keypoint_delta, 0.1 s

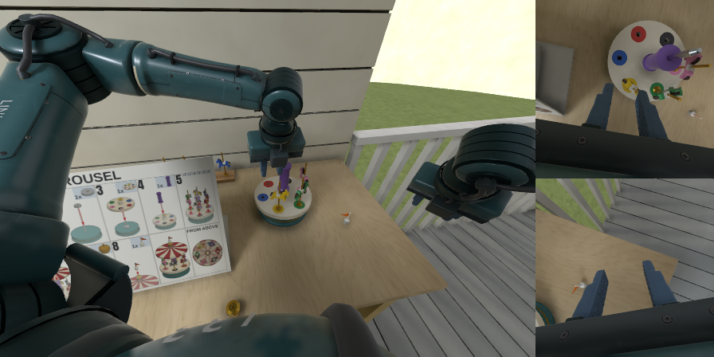R 350 298 261, 39 85 36, 68 0 -73, 46. L 9 281 368, -6 94 33, 98 0 20, 30. Base. Head 20 40. Camera 500, 0 64 77, 100 0 0

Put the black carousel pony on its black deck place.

R499500500501500501501500501 L457489529487502498491501483 B500500500
